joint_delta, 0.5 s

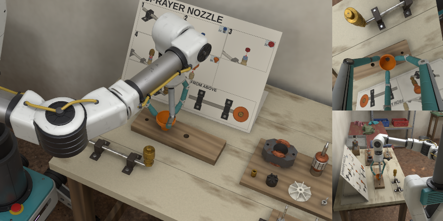R joints 94 2 -84 74 -95 95 127, 525 161 71, 0 0 -100, -56 83 0, 52, tips 0 -33 198, 28 16 198, -27 16 198. Torso joints 262. Camera 890 -743 1123, -26 64 -73, 91 42 5

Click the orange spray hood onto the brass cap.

R495501497501496495500479t500532492i461478486m539477486
